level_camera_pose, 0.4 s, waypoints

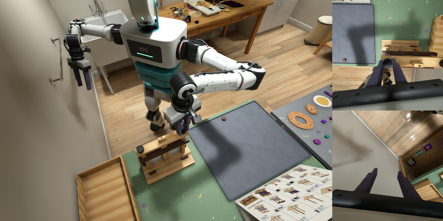R -550 641 678, -16 94 -30, 88 0 -47, 66. L 22 579 317, 0 100 0, -84 0 -55, 27. Base. Camera 906, -7 81 59, 100 8 0
R362660420484594470588500453066 L505645329500600500416500445027 B500500500

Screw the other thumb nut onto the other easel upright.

L506645329500600500404500527021
